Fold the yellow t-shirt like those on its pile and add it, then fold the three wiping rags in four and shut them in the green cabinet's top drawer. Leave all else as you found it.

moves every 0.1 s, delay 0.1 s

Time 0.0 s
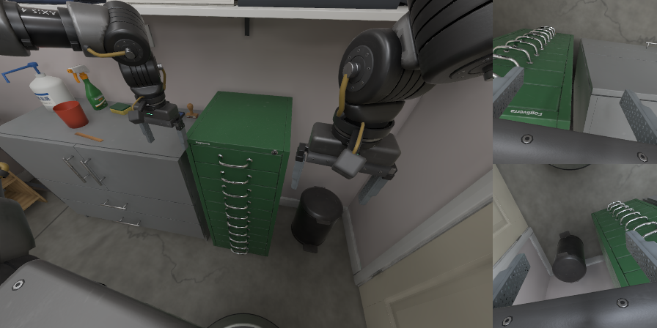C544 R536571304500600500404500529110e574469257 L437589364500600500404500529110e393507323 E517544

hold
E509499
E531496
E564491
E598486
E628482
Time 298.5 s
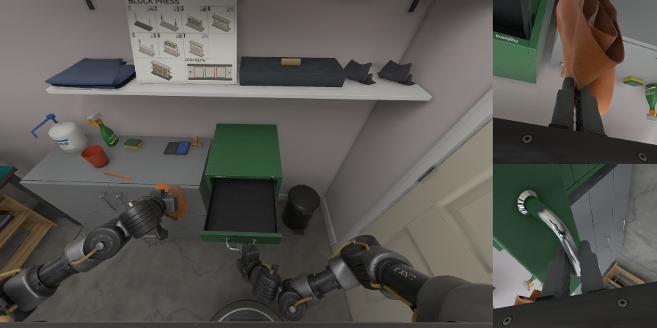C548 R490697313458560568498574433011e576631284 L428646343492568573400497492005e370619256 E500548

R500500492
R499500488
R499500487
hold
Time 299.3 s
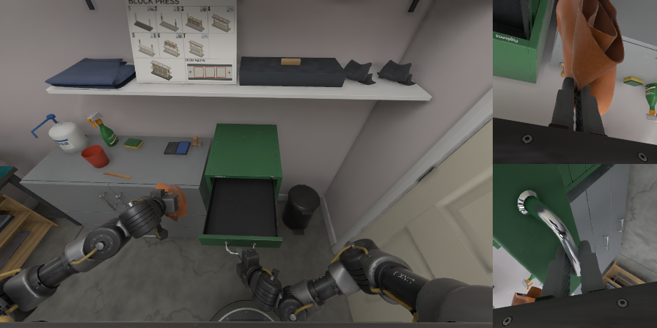C548 R490697309458560568498574433011e576633282 L428646343492568573400497492005e370619256 E500548

R500500499499500500520
hold
hold
hold
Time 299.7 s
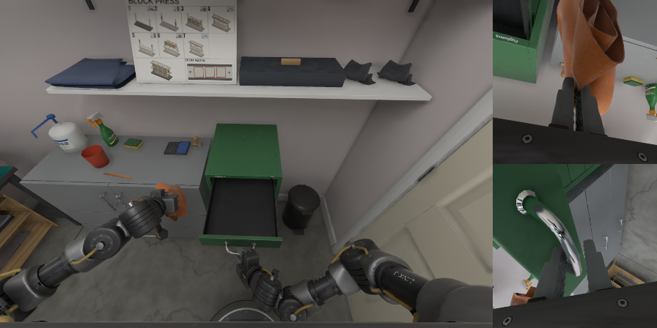C548 R490697309458561568498574433028e576633282 L428646343492568573400497492005e370619257 E500548

hold
hold
R501500499
R502497496
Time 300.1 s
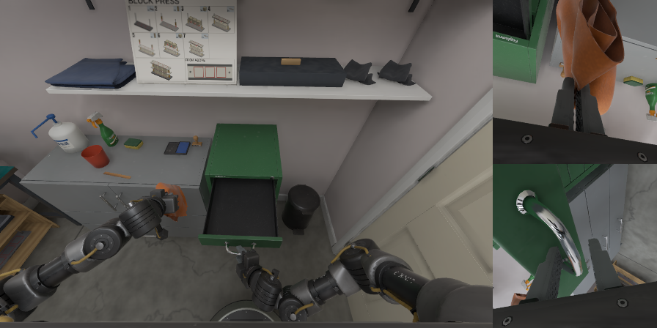C548 R490697309458561568498574432031e576633282 L428646343492568573400497492005e370619256 E500548

R505494492e506502493
R506491490e509504490 Le499499500
R507491490e510504489
R506491491
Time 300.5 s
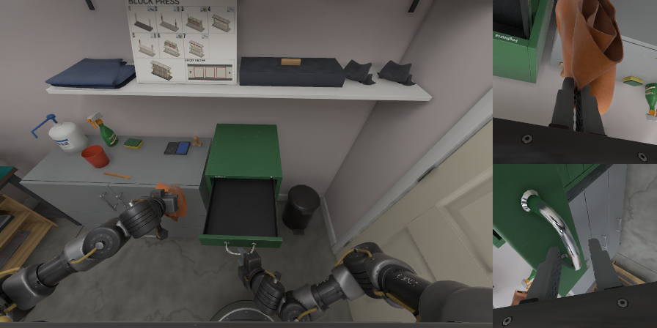C548 R492695306458561567498573432031e578633280 L428646343492568573400497492005e370618257 E500548

R506491490
R506491489
R508491490499500501500e510504489 L502499502
R518489494496502502500e524500489 L515497508499501500500
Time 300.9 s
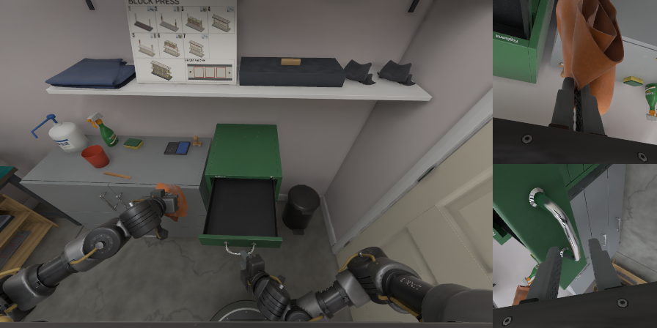C548 R494691302458561567498573432031e580634278 L428646343492568573400497492005e370619257 E500548

R530487498492504504500 L529495516499502500500e536525514
R540485501490506505500 L539493521498503501500e541521526
R543485502489506505500 L541491525499503502500
R541485501488506505500 L541493525498503501500
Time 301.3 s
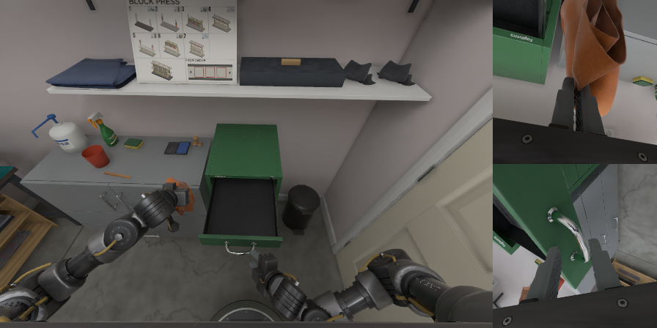C548 R505686302459566563491566425031e591632276 L438644349494569572400496495005e381626261 E500548

R539485501488506505500 L539492524498503501500
R540485499488507505500e547466511 L540493522498503500500
R540485499488506505500 L540492521499503500500
R541485500488506505500 L541492523499503500500
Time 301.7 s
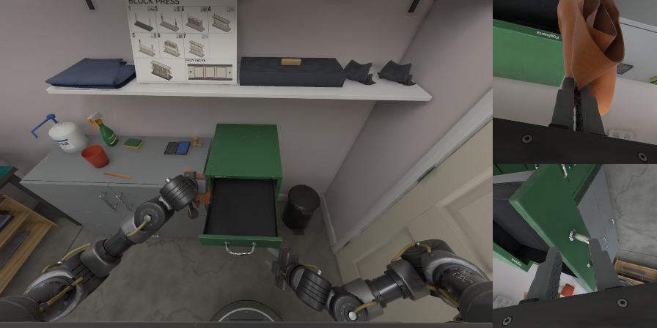C548 R522680302459573555479551417031e613618280 L455641359496571571400495499005e399630276 E500548

R540486502489506505500 L540493523498503501500
R536489506494507503500 L538498517496502500500
R532492511499508501500e523478496 L537503510495501499500
R529494514503508499500e516488492 L536506504494501499500
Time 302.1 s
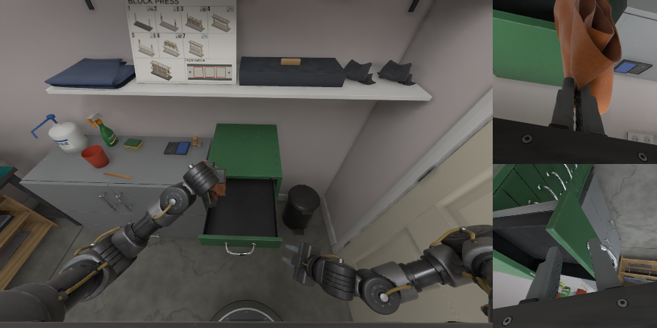C548 R534676303460576551470542414031e624607281 L468640365497573568400495502005e410629283 E500548

R529495515504508498500e514491491 L535506503495501499500
R529495516504508498500 L536506504495501499500
R530495517504509499500 L536506506494500499500
R529494517504509499500 L536507505494500499500
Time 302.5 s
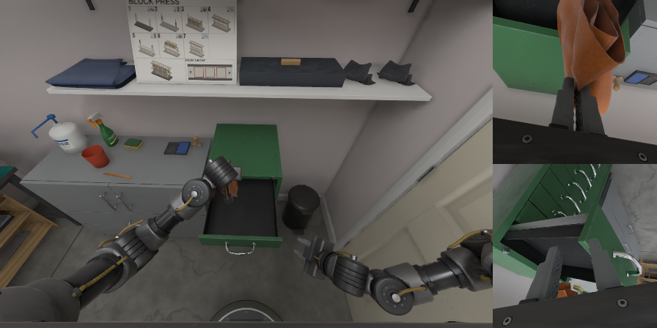C548 R547673310468574559461547421031e632602277 L483643367499578562400496503005e426629289 E500548

R530495515504508499500 L536506505494500499500
R530494515504508498500 L536506504494500499500
R528495514504508498500 L534505504494501499500
R519496510 L523503503
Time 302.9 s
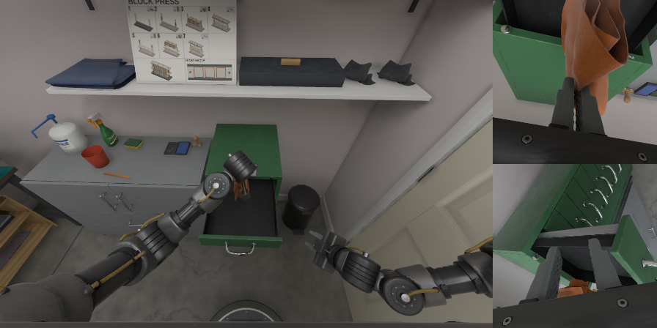C548 R558671315476571566454551428031e636599273 L496645369500583556400498503005e440626292 E500548

hold
R501499502500501500500
L498500499
hold
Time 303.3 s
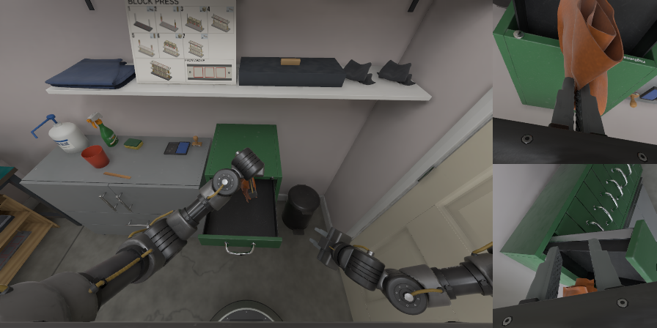C548 R560671317478571567453552429031e636598272 L499646369500584555400498504005e442626293 E500548

hold
L501500500
hold
hold
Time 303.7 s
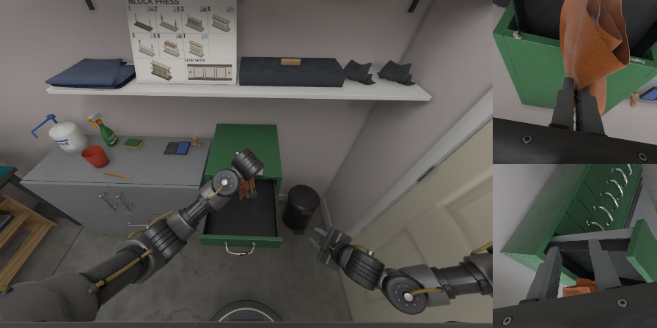C548 R560671317478571567452552429031e636598272 L499646369500584555400498504005e442626293 E500548

hold
hold
hold
hold
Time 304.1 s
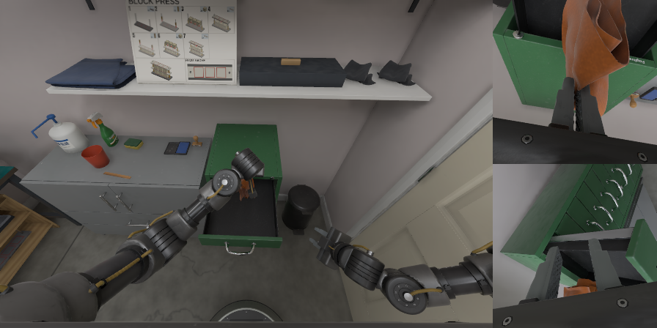C548 R560671317478571567452552429031e637598272 L499646369501584555400498504005e442626293 E500548

hold
hold
hold
hold
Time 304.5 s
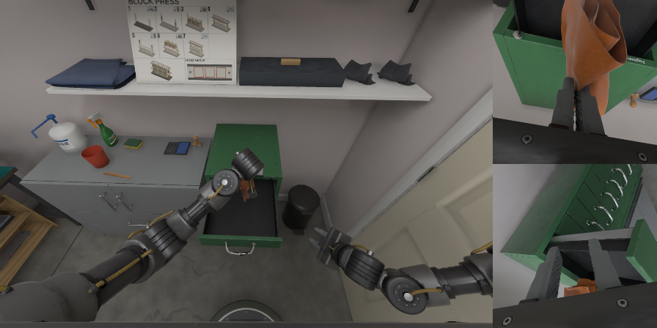C548 R560671317478571567452552429031e636598272 L499646369500584555400498504005e442626293 E500548

hold
hold
hold
hold
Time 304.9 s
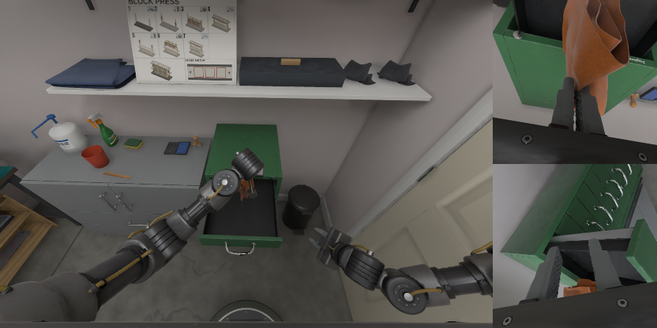C548 R560671317478571567452552429031e636598272 L499646369500584555400498504005e442626293 E500548

hold
hold
hold
hold
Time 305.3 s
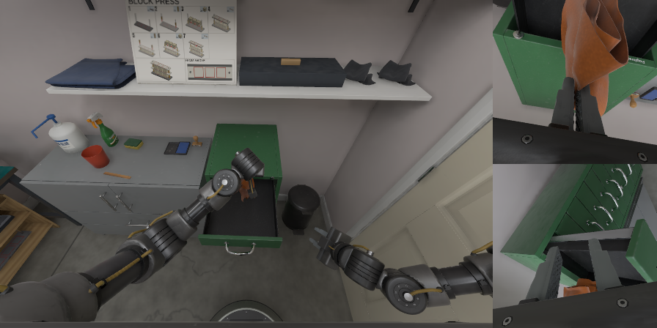C548 R560671317478571567452552429031e636598272 L499646369500584555400498504005e442626293 E500548

hold
hold
hold
hold
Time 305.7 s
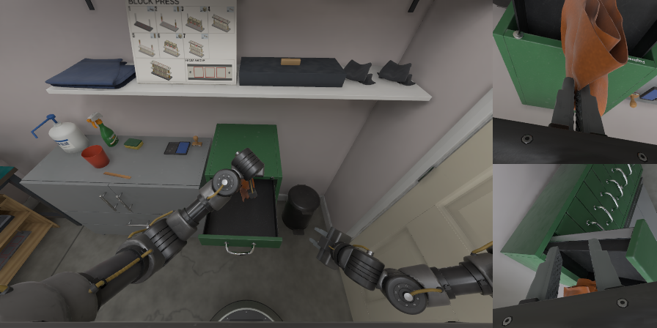C548 R560671317478571567452552429031e636598272 L499646369500584555400498504005e442626293 E500548

hold
hold
hold
hold
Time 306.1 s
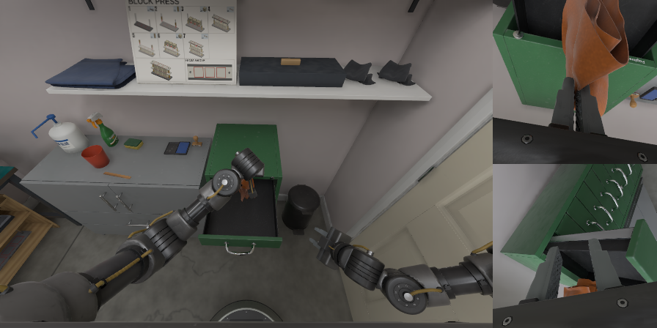C548 R560671317478571567452552429031e636598272 L499646369500584555400498504005e442626293 E500548

hold
hold
hold
hold
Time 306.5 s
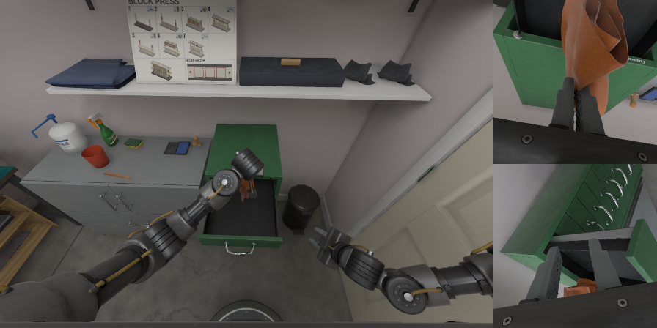C548 R560671317478571567452552429031e636598272 L499646369500584555400498504005e442626293 E500548

hold
hold
hold
hold
L501508497497500500500
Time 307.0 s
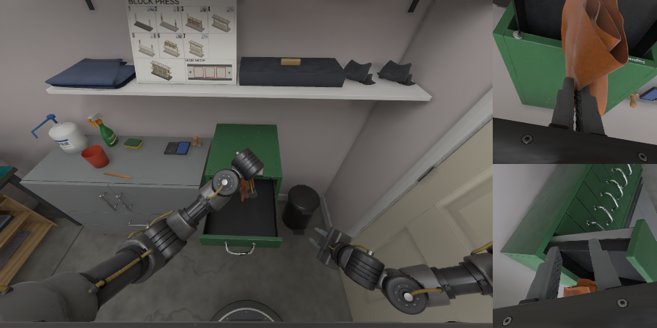C548 R560671317478571567452552429031e636598272 L499646369500584555400498504005e442626293 E500548

L503516494495500500500
L504522491493500500500
L505522491493500500500
L505522490493500500500
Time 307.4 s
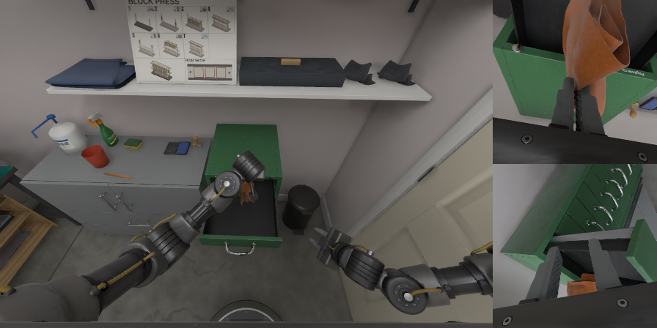C548 R560671317478571567452552429031e636598272 L500652367501587549400498504005e444627291 E500548

L503522491493500500500
L499522495494500500500
L495522499495500500500
L491524501496500500500
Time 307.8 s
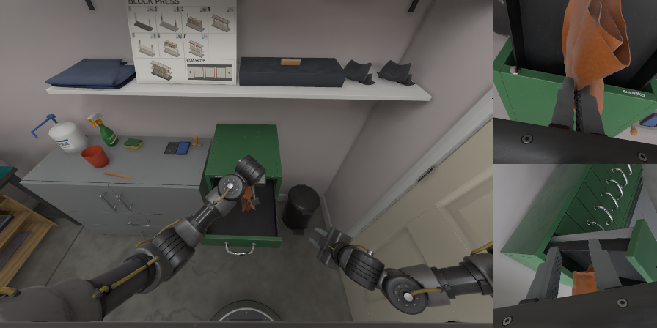C548 R560671317478571567452552429031e636598272 L500661365500591541400499504005e448629287 E500548

L490523501496500500500
L487521501497500500500
L484519501497500500500
L482519501
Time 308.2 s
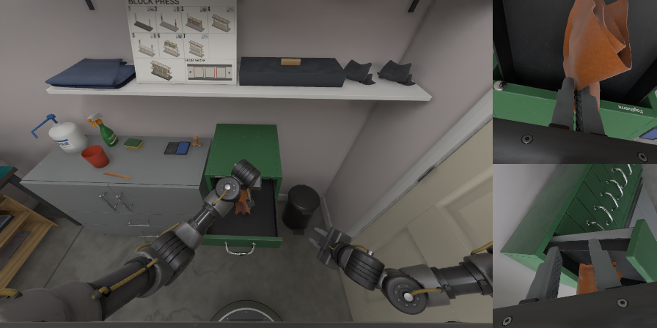C548 R560671317478571567452552429031e636598272 L496669365500593536400499504005e447630285 E500548

L481519502497500500500
L481518502
L482518502497500500500
L483518501
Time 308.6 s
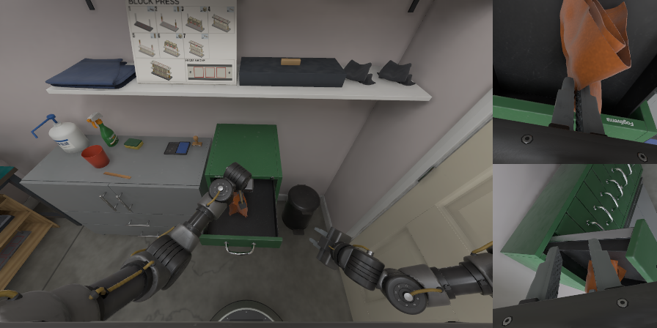C548 R560671317478571567452552429031e637598272 L490676366500594534400499504005e446632284 E500548

L483516502498500500500
L483515502
L483514503499500500500
L484515502499500500500
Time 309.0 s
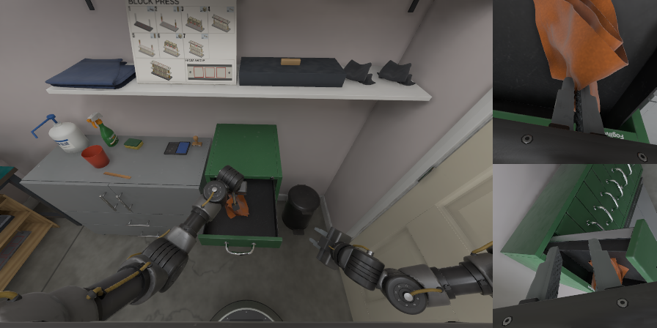C548 R560671317478571567452552429031e636598272 L483682366501595532400499504005e444633283 E500548

L484515502
L485515502499500500500
L484515502498500500500
L485513502
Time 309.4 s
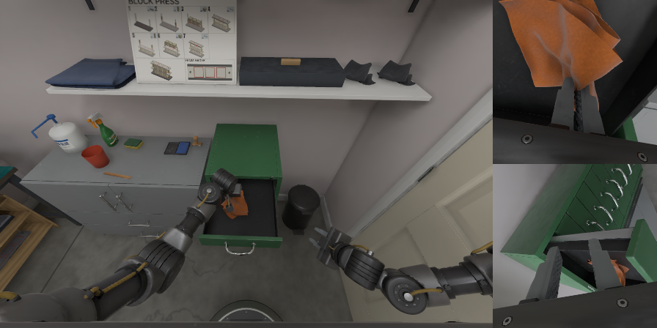C548 R560671317478571567452552429031e636598272 L477688367501595530400499504005e441633282 E500548

L487511501499500499500
L488510501499500499500
L488510501498500498500
L488510501
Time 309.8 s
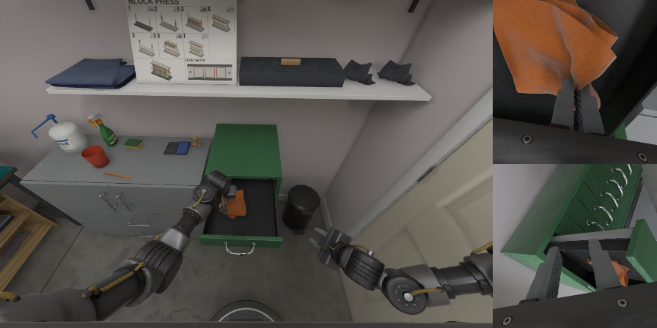C548 R560671317478571567452552429031e636598272 L473692368502596528400500504005e440634282 E500548

L489510501499500499500
L488510501499500499500
L488509501
L492506501499500499500
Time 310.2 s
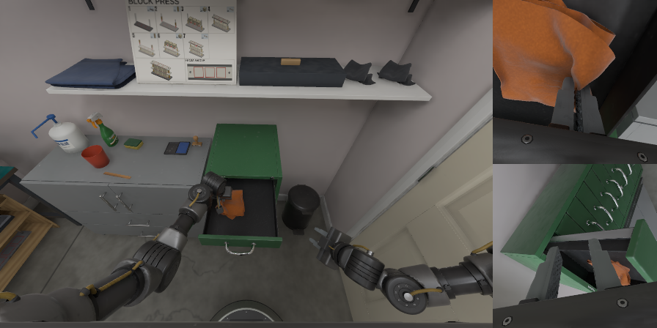C548 R560671317478571567452552429031e636598272 L468696368503596526400502504005e439634282 E500548

hold
hold
hold
hold
L500501500500500500519
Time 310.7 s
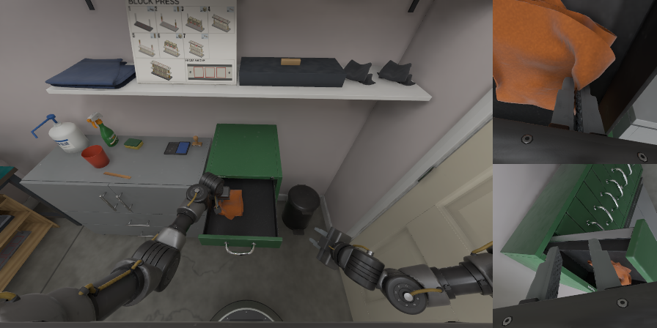C548 R560671317478571567452552429031e636598272 L467697368504597526400503504005e439633282 E500548

L499502500
L498504500
L498504500
hold
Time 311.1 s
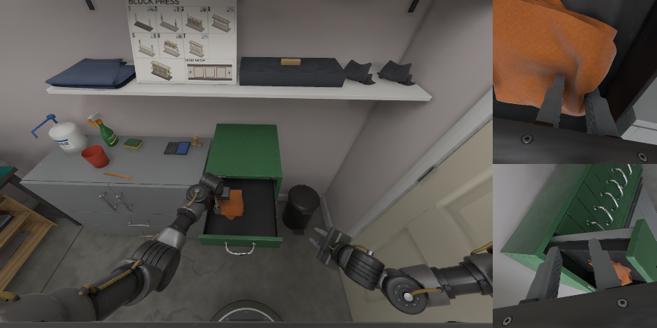C548 R560671317478571567452552429031e637598272 L467698368504597526400503504024e439633282 E500548

hold
hold
L499498500
L499494500
L499490499501500500500
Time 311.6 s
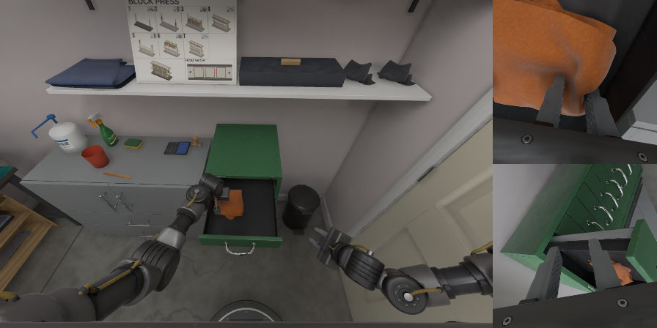C548 R560671317478571567452552429031e636598272 L466698369504597526400503504024e438633282 E500548

L500488499
L500487498501500500500
L500487499501500500500
L500487498501500500500
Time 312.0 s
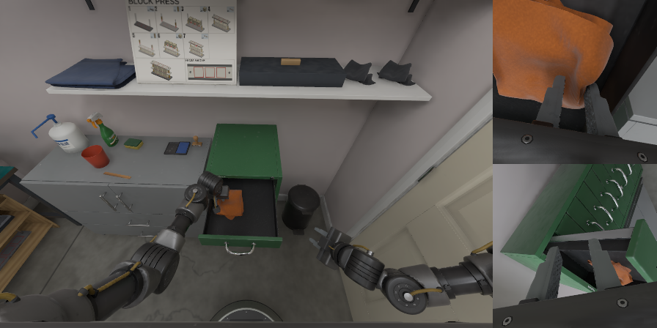C548 R560671317478571567452552429031e636598272 L466694368504596527400503504024e438634281 E500548

L503483495501500501500
L507479491501500501500
L510476488502500502500
L510475487
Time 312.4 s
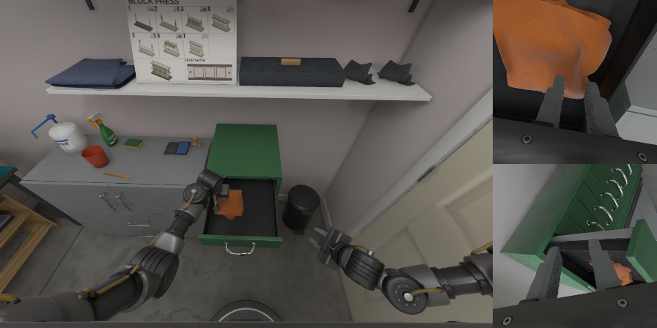C548 R560671317478571567452552429031e637598272 L467688366503596528400502504024e438635278 E500548

L509475487502500502500
L508478487
L505485492501499501500
hold
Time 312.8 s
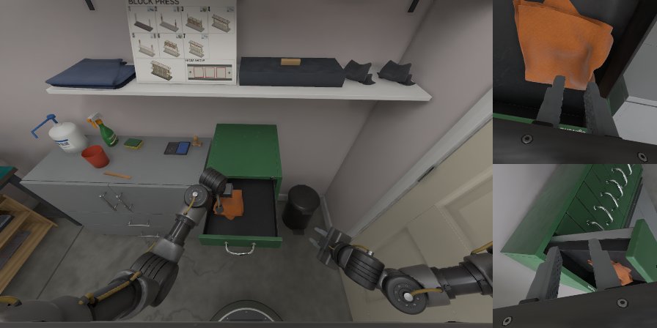C548 R560671317478571567452552429031e636598272 L471678361501595531400500504024e438637275 E500548

hold
L500500500
hold
L503501494501500500540
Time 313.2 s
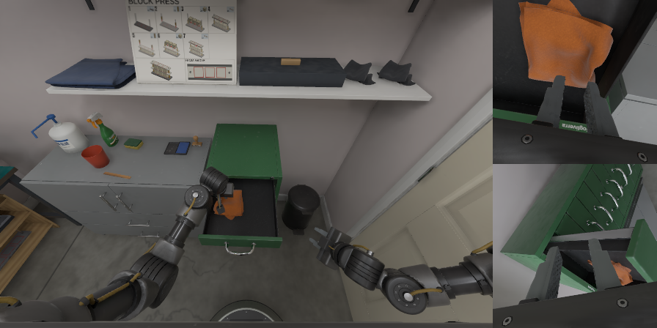C548 R560671317478571567452552429031e636598272 L471677361500595531400499503024e438637275 E500548

L506502483501500500540
L509503474502500500540
L511503469502499500528
L512504469503499499500
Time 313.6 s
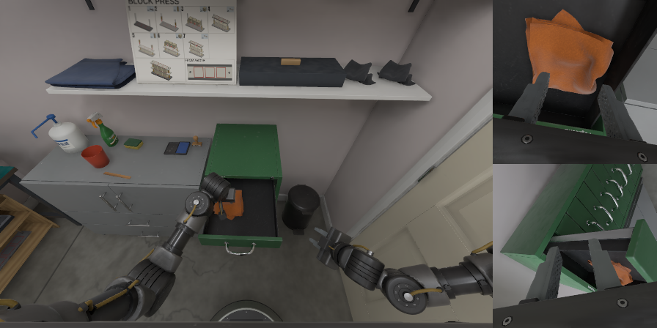C548 R560671317478571567452552429031e636598272 L474678354500595533400499503063e436639271 E500548

L511504470503499499500
L511504471
L511503471502499500500
L509503476
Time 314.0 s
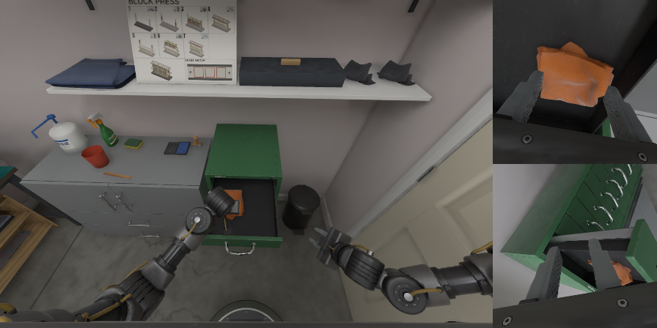C548 R560671317478571567452552429031e637598272 L478679343501593536400500502070e430641265 E500548

L505502486
hold
hold
L500500500
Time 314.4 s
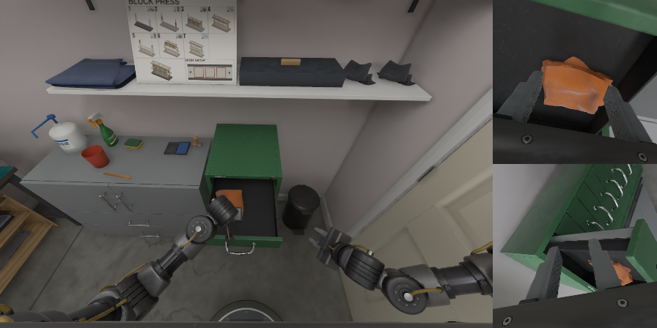C548 R560671317478571567452552429031e637598273 L480680338500593537400500501070e427642263 E500548

L500501500500500500460
L500505503497500500460
L499510506494500500460
L500513508492501500460
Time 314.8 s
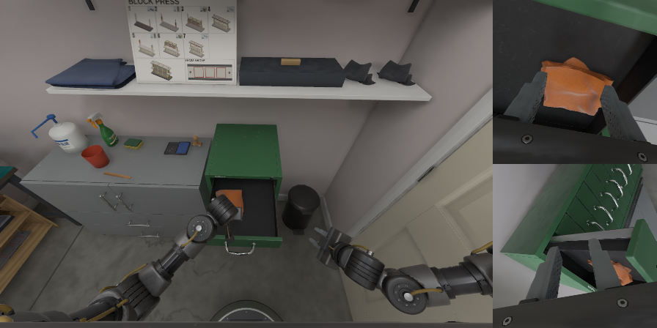C548 R560671317478571567452552429031e637598273 L480681339500594535400500501055e428642263 E500548

L500515508492501500460
L500515508492501500467
L499515508492501500500
L499514508492501501500
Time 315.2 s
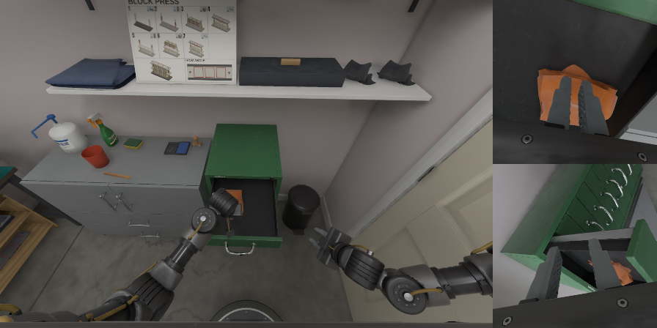C548 R560671317478571567452552429031e636598272 L480686342501597524400500503003e436642263 E500548

L500514509492501501500
L500514509492501501500
L500513508492500500500
L500512505493500500500
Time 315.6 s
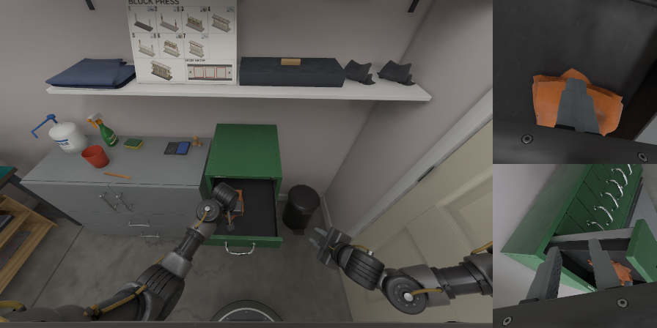C548 R560671317478571567452552429031e636598272 L480692345500599514400500504000e443640268 E500548

L500511503495500500500
L500511502496500500500
L499510501497500500500
L499510501497500500500
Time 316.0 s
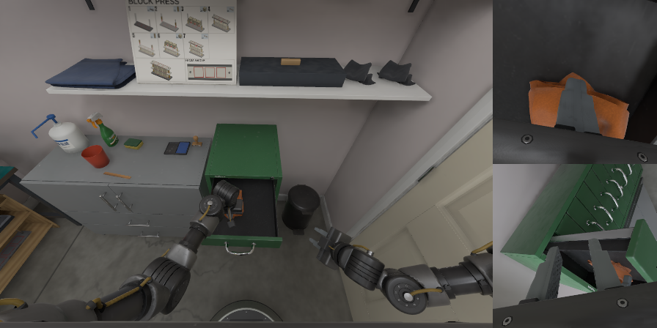C548 R560671317478571567452552429031e636598272 L480697347500600506400500504000e447637273 E500548

L500510501497500500500
L501509501
L500507501
L500506500
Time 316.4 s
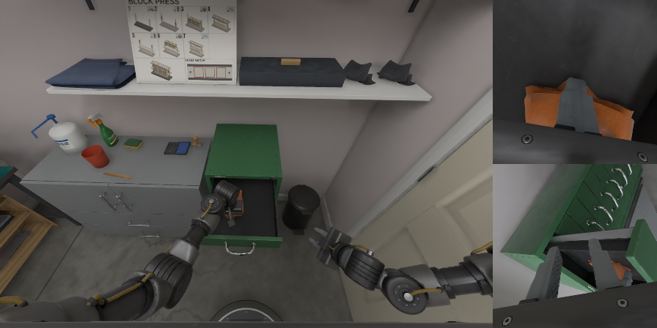C548 R560671317478571567452552429031e636598272 L480700347500600504400500504000e447636274 E500548

L499506500
hold
hold
hold
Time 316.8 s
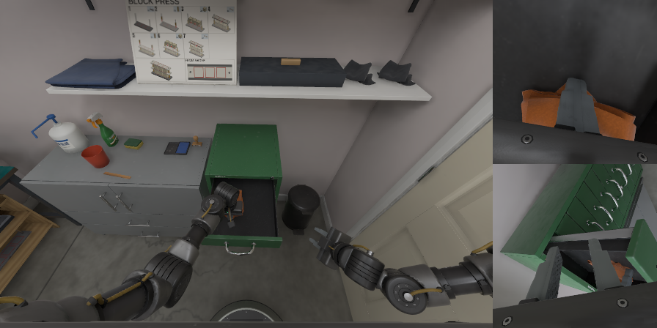C548 R560671317478571567452552429031e636598272 L480702347500600504400500504000e447636275 E500548

L500501500
L500503500
hold
hold
hold
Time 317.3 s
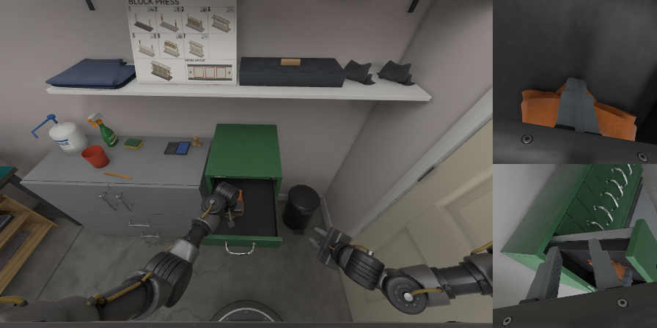C548 R560671317478571567452552429031e636598273 L480702347500600504400500504000e447636275 E500548

L503502500
L506502500
L509502500
R500500500 L509502500
L509502500
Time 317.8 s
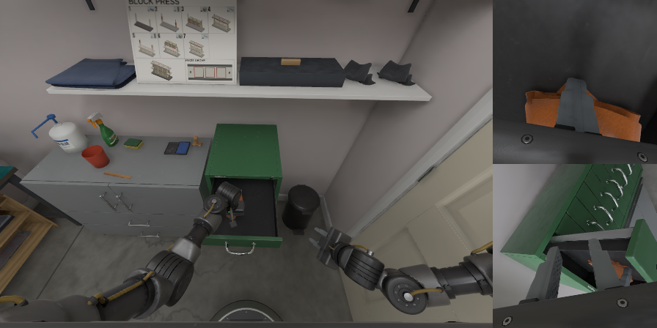C548 R560671317478571567452552429031e636598273 L482702347500600504400500504000e449635276 E500548

L508502500
L508502499
L509502499
L509502499
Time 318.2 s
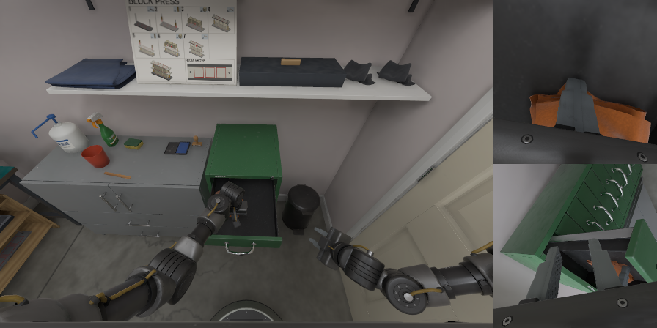C548 R560671317478571567452552429031e636598273 L485702347500600504400500504000e450635277 E500548

L509502500
L509502500
L509502500
hold
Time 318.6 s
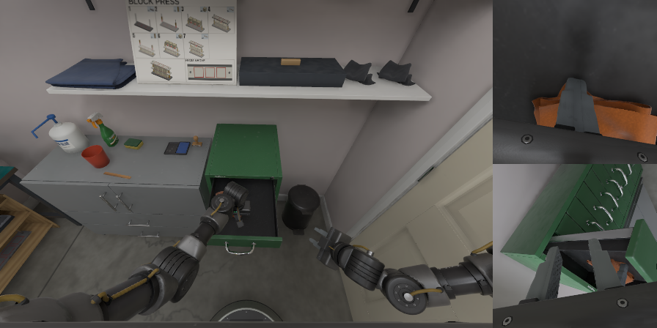C548 R560671317478571567452552429031e636598273 L489702347500600504400500504000e452634278 E500548

hold
hold
L500499499
L500495499
L500492499e497501501
